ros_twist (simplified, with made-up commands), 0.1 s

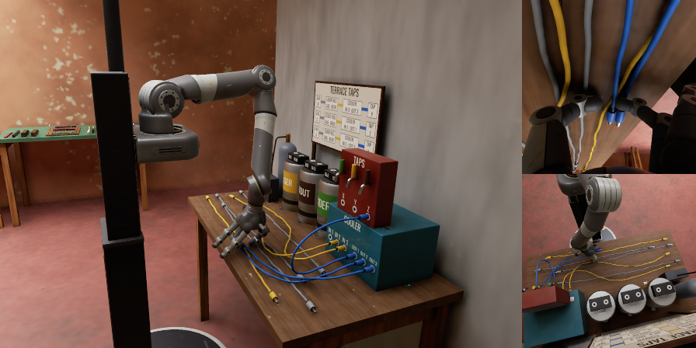R 356 -15 11, -8 24 -97, -99 -16 4, 19, tips 0 -22 158, 30 123 159, 0 20 160, -30 125 157. Base. Camera -150 -1258 696, 40 87 -28, 91 -41 2

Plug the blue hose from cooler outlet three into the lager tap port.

twist: {linear: {x: 0.002, y: 0.036, z: 0.005}, angular: {x: 0.00, y: 0.00, z: 0.00}}
gripper: {position: 0.018}
thumb: {thumb_x: 0.000, thumb_y: 0.000, thumb_z: 0.000}
index: {index_x: 0.000, index_y: 0.000, index_z: 0.000}
middle: {middle_x: 0.000, middle_y: 0.000, middle_z: 0.000}
ring: {ring_x: 0.000, ring_y: 0.000, ring_z: 0.000}
cmd_vel: {linear: {x: 0.000, y: 0.000}, angular: {z: 0.00}}
